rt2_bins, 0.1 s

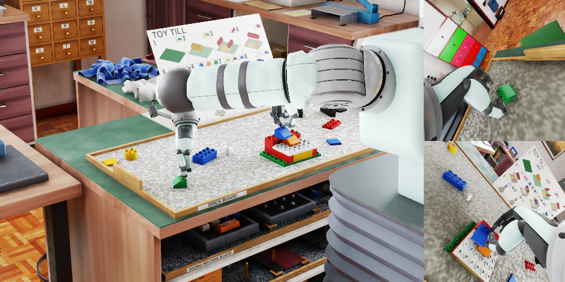R 458 -3 89, 0 0 -100, 100 7 0, 0, tips 15 28 91, 16 45 92, 6 37 57. L 457 304 39, -1 0 -100, 87 -49 0, 24, tips 14 -14 90, 13 -65 91, 5 -36 62. Camera -785 1135 723, 75 -55 -37, -59 -81 1

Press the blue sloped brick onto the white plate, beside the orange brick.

0 128 128 124 128 129 126 255 128 128 128 128 128 128 128 128 128 128 128 128 128 128 128 177 128 128 128 128 128 128 128 128 128
